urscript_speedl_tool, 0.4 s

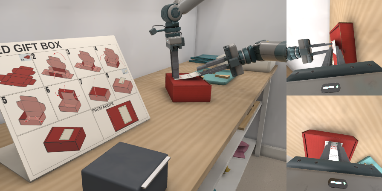R 141 231 1083, 10 99 0, -5 0 100, 27. L 250 214 1082, -90 37 22, 38 92 2, 15. Base. Camera 315, 0 29 96, 100 0 0

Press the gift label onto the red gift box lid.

speedl(in_tool([-0.074, 0.002, -0.015, 0.00, 0.00, 0.00]), a=5) # right
rq_move(201) # right
speedl(in_tool([-0.112, -0.029, -0.075, -0.28, 0.00, -0.08]), a=5) # left
rq_move(202) # left
set_base([0.000, 0.000, 0.000])
